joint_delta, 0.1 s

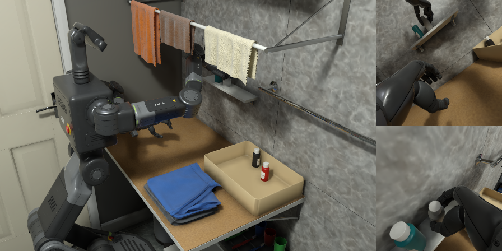R joints 90 9 -63 69 25 -93 120, 688 -49 1203, 61 34 -72, 49 -87 0, 33, tips 15 20 124, 24 68 125, 6 69 125, -10 43 56, -22 42 51. L joints 59 34 -110 132 -34 -94 98, 388 53 926, 66 -11 -74, -73 12 -67, 50, tips 15 -14 124, 21 -79 125, 4 -80 125, -13 -80 122, -27 -82 109. Torso joints 330. Base. Camera -346 -1392 1806, 46 76 -46, 85 -52 -1

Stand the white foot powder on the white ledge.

R498499499500499501501485t502520495i499490497m500489496r500500500l501499501 L500500500500500500500501t501501500i500499500m500500500l500500500 B500500500
